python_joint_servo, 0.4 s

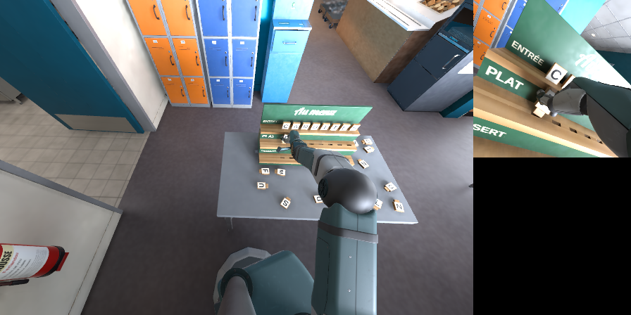R joints -59 60 79 -17 9, 429 662 119, 11 36 -93, 58 74 35, 0, tips 54 61 109, 21 42 64, 5 52 119. Torso joints 710. Base. Head 70 58. Camera -36 238 828, 18 50 -84, 94 -34 0
arm.servo_j([-1.036, 1.048, 1.370, -0.292, 0.155])
arm.gripper.move(0.000)
arm.move_thumb(0.054, 0.061, 0.109)
arm.move_index(0.021, 0.042, 0.064)
arm.move_middle(0.005, 0.052, 0.119)
torso.move(0.710)
base.move(0.000, 0.000, 0.000)
head.move(1.220, 1.005)

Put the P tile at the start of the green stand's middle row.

arm.servo_j([-1.036, 1.067, 1.451, -0.535, 0.130])
arm.move_thumb(0.047, 0.066, 0.108)
arm.move_middle(0.006, 0.050, 0.119)
head.move(1.218, 1.005)
